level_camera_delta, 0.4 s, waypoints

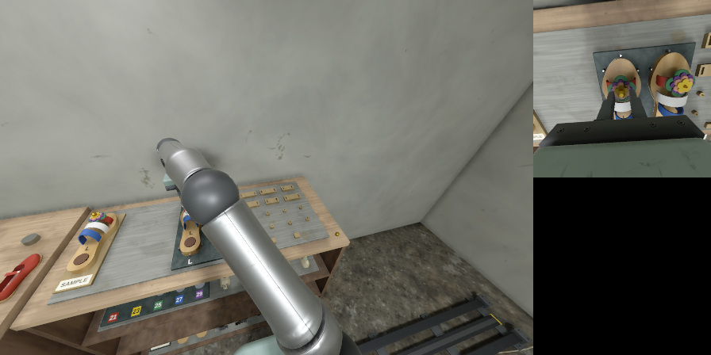R -314 502 521, 1 100 0, 97 -1 24, 26. Base. Camera 624, 0 60 80, 100 0 0

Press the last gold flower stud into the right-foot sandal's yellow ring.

R564474491500500501500 B500501500
